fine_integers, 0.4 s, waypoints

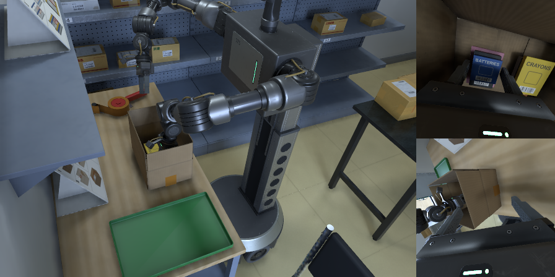R 464 -265 241, 21 55 -81, -4 -82 -57, 110. L 486 16 57, 18 -1 -98, -5 -100 0, 68. Base. Camera 807 938 1123, -36 -63 -68, -89 45 6
46395,-26466,24057,-25235,1331,-2496,10957,48647,1601,5709,31189,-845,2789,6848,0,0,0

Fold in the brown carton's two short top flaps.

49379,-18701,26046,-29189,1107,-2421,10957,48721,1711,19001,31189,-841,2783,6848,-4,-2,-3
